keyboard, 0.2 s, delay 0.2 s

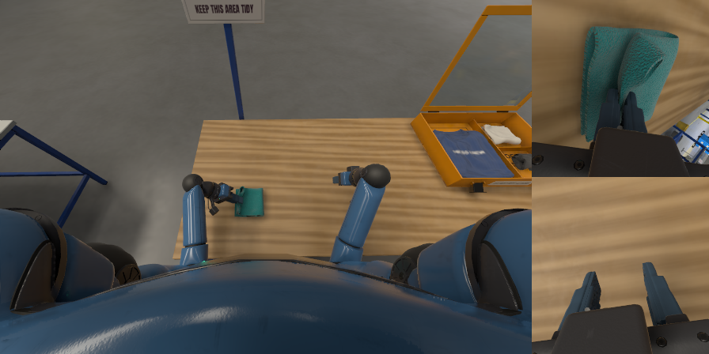R 323 657 363, -1 90 44, 100 0 2, 50. L -121 749 307, 66 75 1, 75 -66 1, 7. Base. Head 0 60. Camera 788, 0 87 50, 100 0 0

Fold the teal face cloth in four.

L> a1 z15
